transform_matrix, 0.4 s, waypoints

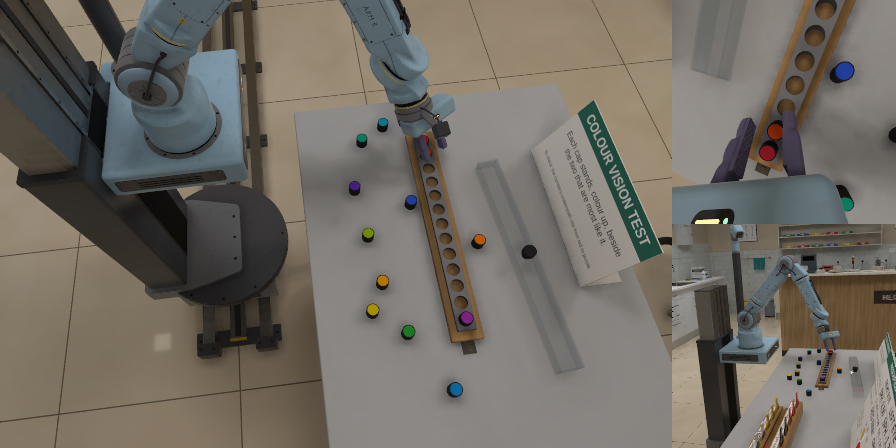R 551 -170 61, 29 -46 -84, -85 -53 -1, 33. Base. Camera 320 -659 837, 4 42 -91, 99 -13 -2
matrix: 0.437 -0.851 0.292 0.551 -0.713 -0.525 -0.464 -0.170 0.548 -0.006 -0.836 0.061; gripper: 0.033
base: 0.000 0.000 0.000

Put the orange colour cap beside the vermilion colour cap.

matrix: 0.372 -0.884 0.282 0.592 -0.707 -0.467 -0.531 -0.322 0.601 -0.002 -0.799 0.062
